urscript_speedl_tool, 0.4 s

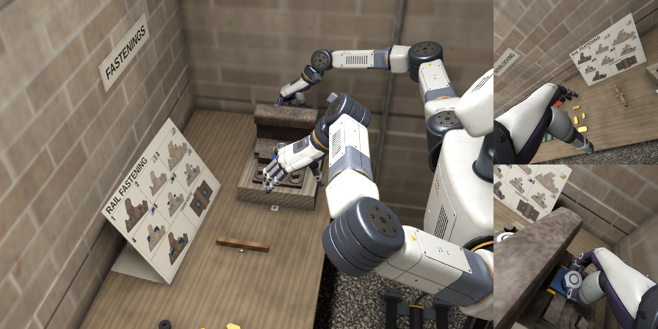R 92 1064 1444, -3 98 -21, -99 1 15, 33, tips 15 23 124, 24 70 125, 6 72 125, -10 41 57, -22 41 52. L 64 823 862, 0 100 0, 100 0 -6, 96, tips 15 12 123, 21 -106 124, 4 -106 125, -13 -107 122, -28 -104 102. Base. Camera 1223, -4 66 75, 100 6 0

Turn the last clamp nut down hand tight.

speedl(in_tool([0.001, -0.002, 0.001, -0.26, 0.00, 1.20]), a=5) # right
rq_move(206) # right
set_thumb([0.002, -0.007, 0.005]) # right
set_index([0.001, 0.005, 0.003]) # right
set_middle([-0.001, 0.003, 0.001]) # right
set_ring([-0.002, 0.004, -0.003]) # right
set_little([-0.001, 0.002, -0.003]) # right
speedl(in_tool([0.000, 0.000, 0.000, 0.00, 0.00, 0.00]), a=5) # left
rq_move(0) # left
set_thumb([0.000, 0.000, 0.000]) # left
set_index([0.000, 0.000, 0.000]) # left
set_middle([0.000, 0.000, 0.000]) # left
set_ring([0.000, 0.000, 0.000]) # left
set_little([0.000, 0.000, 0.000]) # left
set_base([0.000, 0.000, 0.000])
